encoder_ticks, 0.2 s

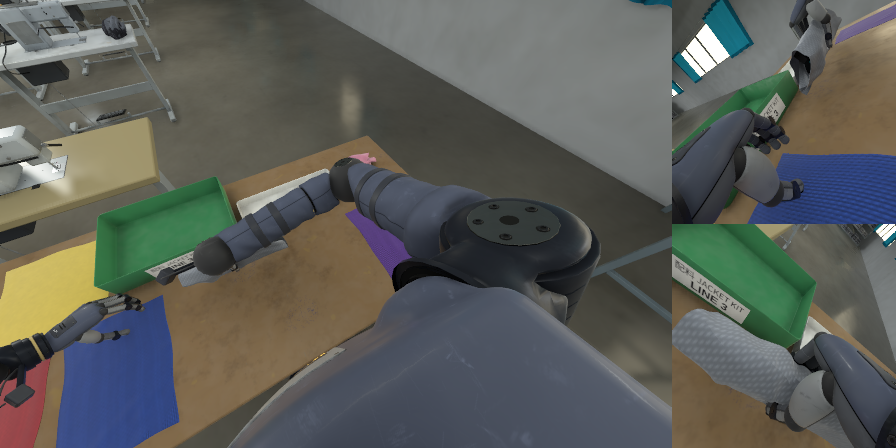R joints 62 15 -93 98 25 -90 99, 505 4 112, 0 0 -100, 98 -21 0, 18, tips 14 17 124, 21 53 126, 4 47 125, -12 51 120, -28 58 109. L joints 38 44 -46 53 122 -68 -87, 548 295 62, -1 -38 -92, -40 85 -34, 50, tips 15 -15 124, 21 -79 126, 4 -79 126, -13 -80 121, -28 -82 110. Torso joints 799. Base. Head -40 56. Camera 105 -45 698, 43 -36 -83, -64 -77 0
2756,2224,991,3169,2335,1028,3175,18,14,17,124,21,53,126,4,47,125,-12,51,120,-28,58,109,2477,2549,1526,2652,3438,1279,1053,50,15,-15,124,21,-79,126,4,-79,126,-13,-80,121,-28,-82,110,799,0,0,2048,1595,2684

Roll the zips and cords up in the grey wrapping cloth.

2744,2233,975,3170,2305,1045,3179,3,17,44,119,20,40,122,5,41,122,-12,51,120,-28,57,109,2477,2550,1526,2653,3438,1279,1053,50,15,-14,124,21,-79,126,4,-79,126,-13,-80,121,-28,-81,110,799,0,0,2048,1595,2684
